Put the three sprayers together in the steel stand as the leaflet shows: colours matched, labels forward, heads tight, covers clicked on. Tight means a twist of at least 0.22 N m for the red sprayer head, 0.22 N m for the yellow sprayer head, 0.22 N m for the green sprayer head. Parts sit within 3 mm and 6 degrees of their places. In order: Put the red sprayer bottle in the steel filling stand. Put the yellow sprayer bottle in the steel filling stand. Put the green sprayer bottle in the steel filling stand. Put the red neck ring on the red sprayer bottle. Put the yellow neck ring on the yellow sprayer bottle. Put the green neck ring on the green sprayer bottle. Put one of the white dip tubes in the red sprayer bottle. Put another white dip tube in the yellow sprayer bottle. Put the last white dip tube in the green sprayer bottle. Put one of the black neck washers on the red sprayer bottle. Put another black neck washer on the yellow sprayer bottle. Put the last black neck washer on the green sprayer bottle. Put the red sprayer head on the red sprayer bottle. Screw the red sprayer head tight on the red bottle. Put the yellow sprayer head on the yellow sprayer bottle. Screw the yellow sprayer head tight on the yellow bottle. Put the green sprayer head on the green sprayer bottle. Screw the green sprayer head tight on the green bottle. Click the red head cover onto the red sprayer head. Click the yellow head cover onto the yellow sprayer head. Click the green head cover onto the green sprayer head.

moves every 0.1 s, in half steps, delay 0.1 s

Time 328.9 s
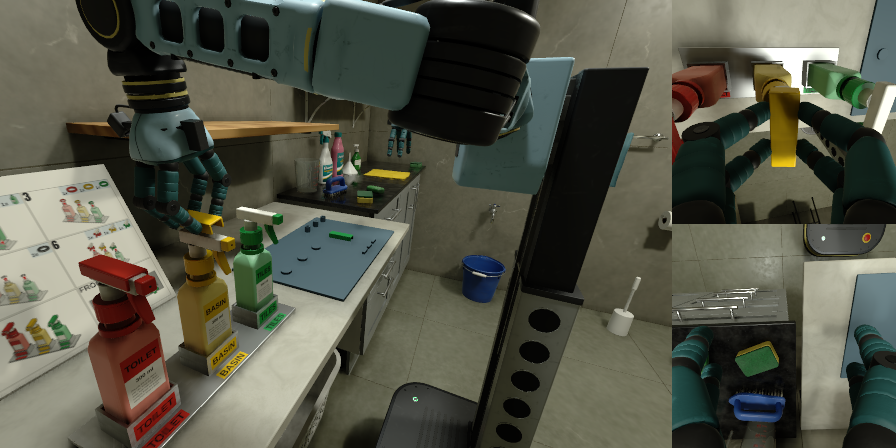C520 R561531538500600500456500410112t519434631i519566631m481566631r481434631e635493548 L454534347507598519540480589017t519517630i519484631m481483630r481516630e524493318

hold
hold
hold
L505500504
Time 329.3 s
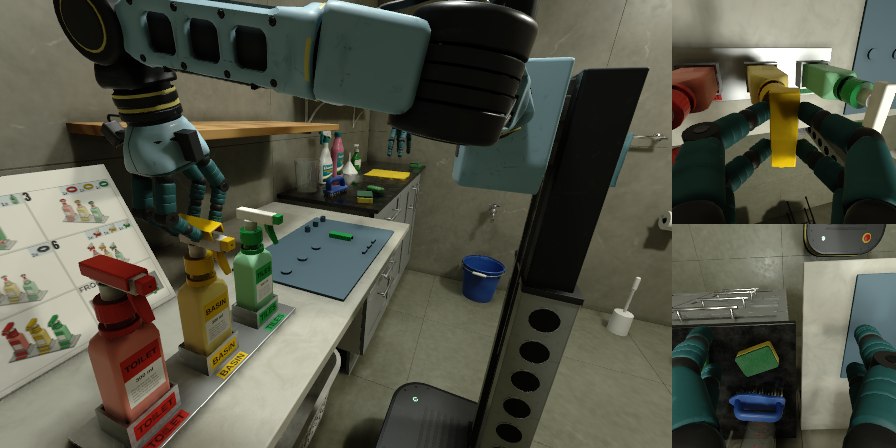C520 R561531538500600500456500410112t519434631i519566631m481566631r481434631e635493548 L454536347509597524540474588017t519517630i519484631m481483630r481516630e524493318

L506500508498500501500
L507500510489500505500
L507500510480500510500
L506502508471500514500
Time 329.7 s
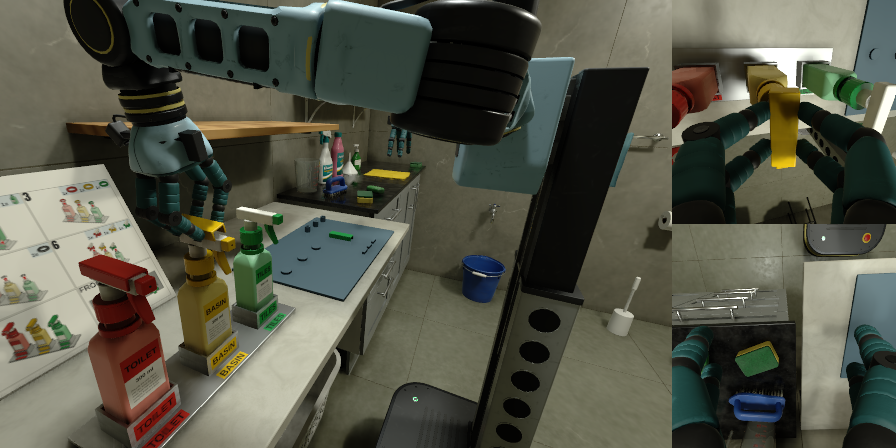C520 R561531538500600500456500410112t519434631i519566631m481566631r481434631e635493548 L455536347508597521540478589017t519517630i519484631m481483630r481516630e524493318

L505502506469500515500
L504504505472500513500
L504504502478500511500
L503504500
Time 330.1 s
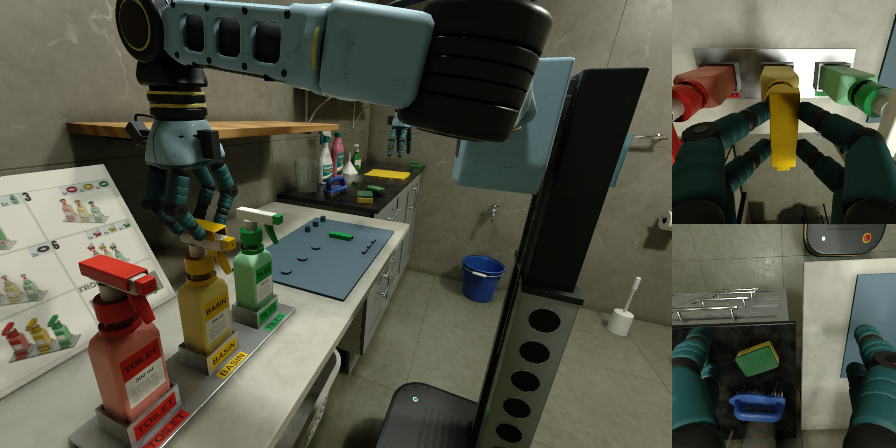C520 R561531538500600500456500410112t519434631i519566631m481566631r481434631e635493548 L455537348500600505541496591017t519517630i519484631m481483630r481516630e525492318

hold
hold
hold
L503506500
L504512499
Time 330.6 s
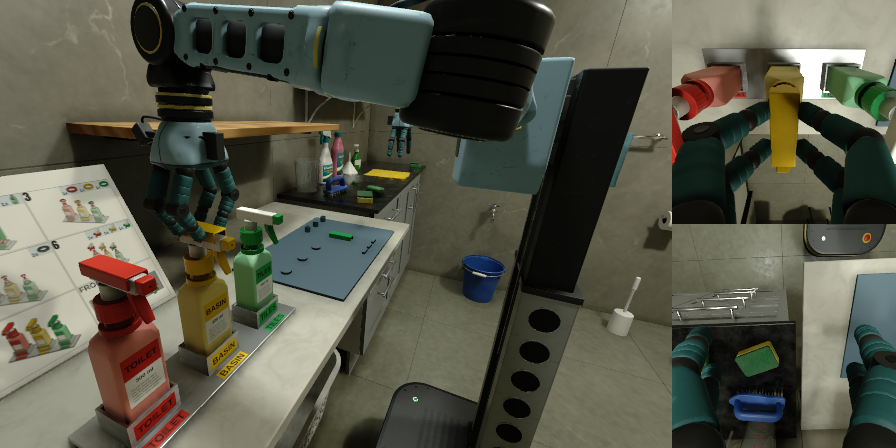C520 R561531538500600500456500410112t519434631i519566631m481566631r481434631e635493548 L455537348498600501541500591017t519517630i519484631m481483630r481516630e526492317

L504518499
L503520498
L502518499
L500520500
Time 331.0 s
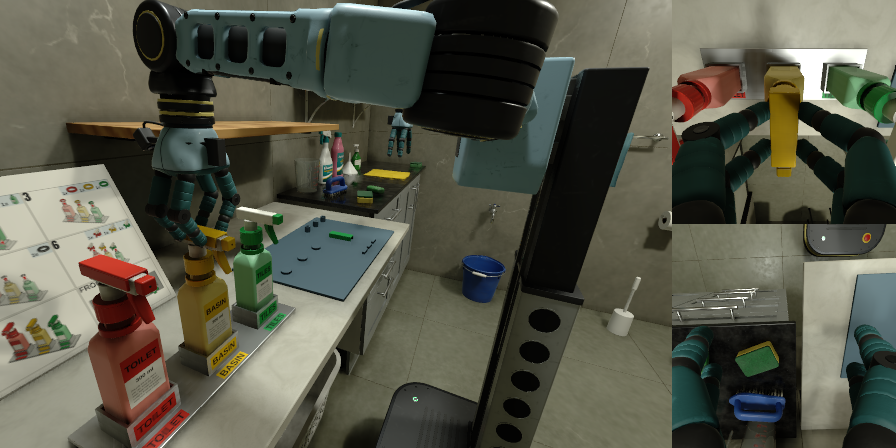C520 R561531538500600500456500410112t519434631i519566631m481566631r481434631e635492548 L455539348498600501541500591017t519517630i519484630m481483630r481516630e526492317

hold
L499518498499500498500
L499508498
L499496498
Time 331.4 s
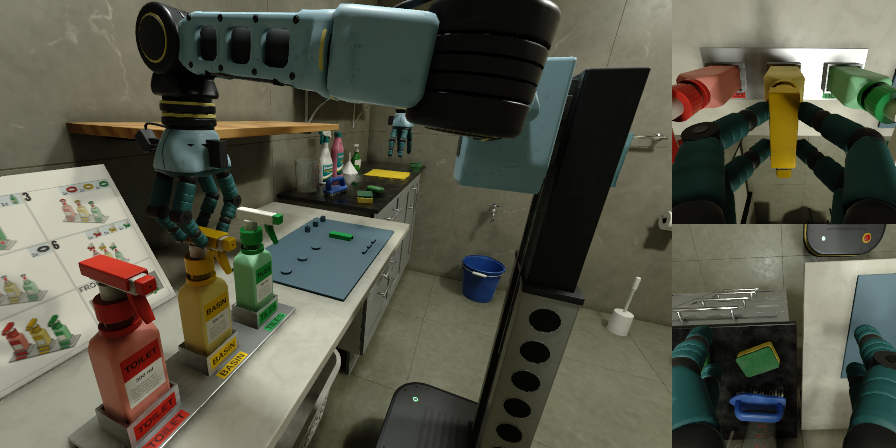C520 R561531539500600500456500410112t519434631i519566631m481566631r481434631e635492548 L456539348498600500541501591017t519516629i519483630m481483630r481516630e526492317

L499490498
L500486500
L502486499
hold
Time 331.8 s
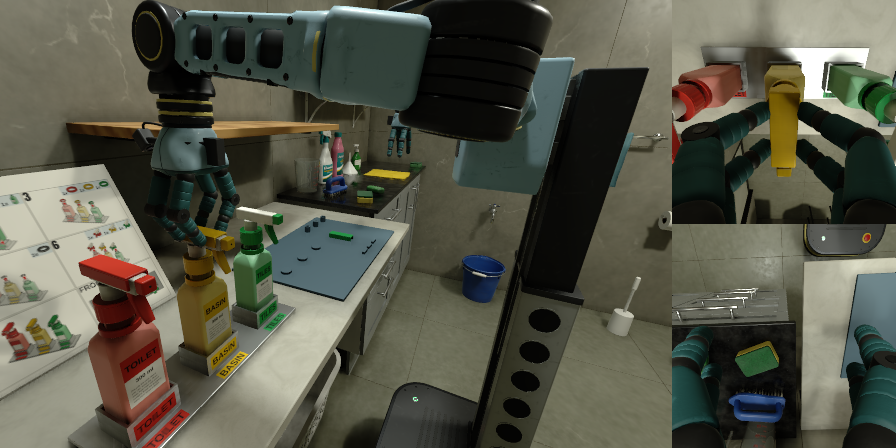C520 R560531538500600500456500410112t519434631i519566631m481566631r481434631e635492548 L455539348499600500541501591017t519516629i519483630m481483630r481516630e526493317

hold
L503496500
hold
hold
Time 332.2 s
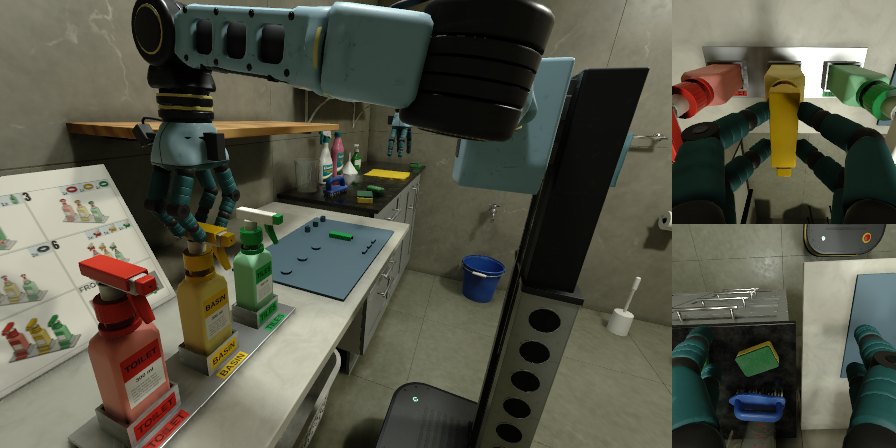C520 R561531538500600500456500410112t519434631i519566631m481566631r481434631e635493548 L455537348499600500541501591017t519516629i519483630m481483630r481516630e526492317

L503502500501500502500
L504508502501500504500
hold
L503504500
hold
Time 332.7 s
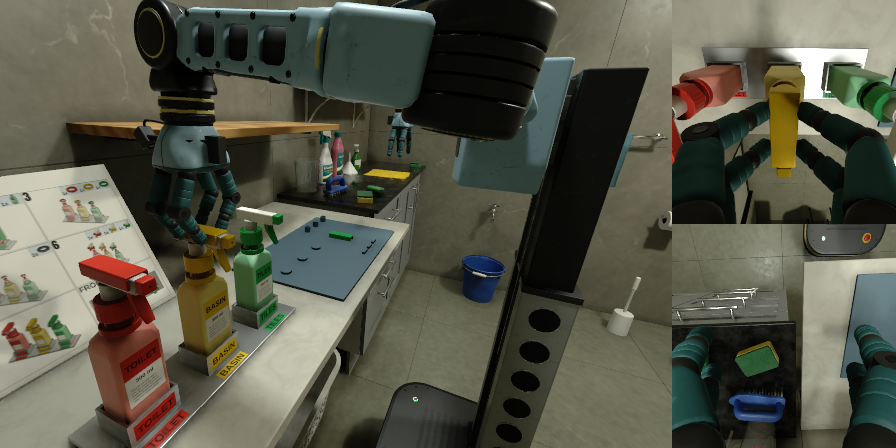C520 R561531538500600500456500410112t519434631i519566631m481566631r481434631e635493548 L455538348498600500541501591017t519516629i519483630m481483630r481516630e526492317

hold
Lt500487495i500523490m500523490r500478490
Lt500495498i500508497m500508497r500492497
Lt500501500i500499500m500499500r500501500
Lt500503500i500497500m500497500r500503500
Lt500505500i500495500m500495500r500505500
Lt500507501i500493500m500493500r500508500
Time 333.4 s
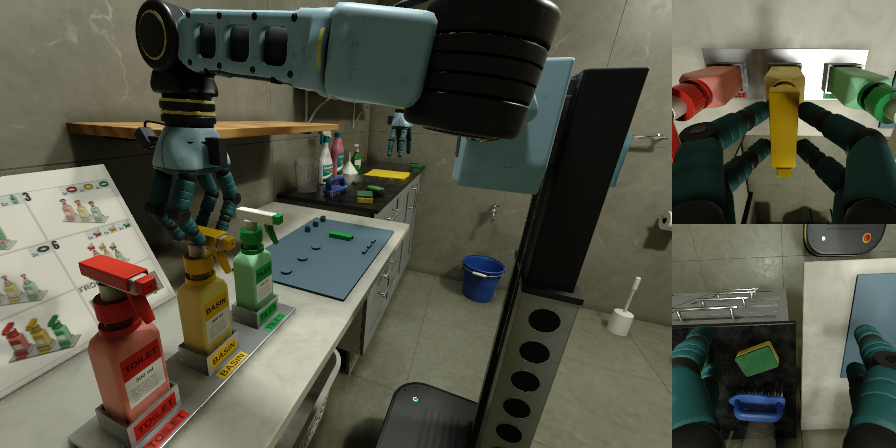C520 R561531538500600500456500410112t519434631i519566631m481566631r481434631e635493548 L455539348497600500541501591022t519519630i519481631m481481631r481518630e526492317

hold
hold
hold
hold
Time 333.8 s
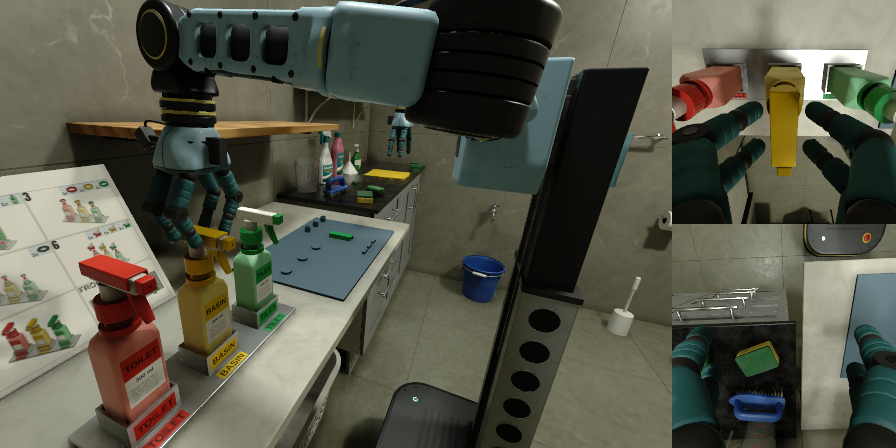C520 R561531538500600500456500410112t519434631i519566631m481566631r481434631e635493548 L455539348497600500541501591035t519525631i519475631m481475631r481526630e527492317

L504474505
L509452516
L524448549
L539464588
